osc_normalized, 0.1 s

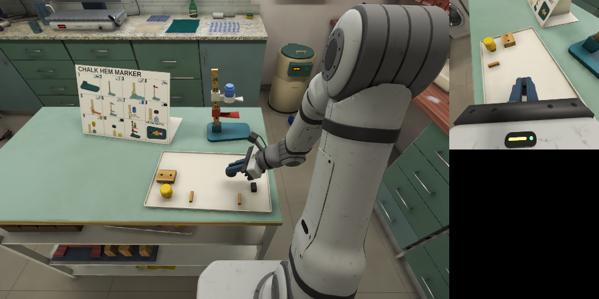R 453 124 87, 24 74 -63, 95 -31 -1, 9. Base. Camera 3 150 667, 68 0 -73, 0 -100 0

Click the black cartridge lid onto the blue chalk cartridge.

[0.088, 0.003, 0.109, 0.005, 0.000, -0.032, 0.99, 0.000, 0.000, 0.000]
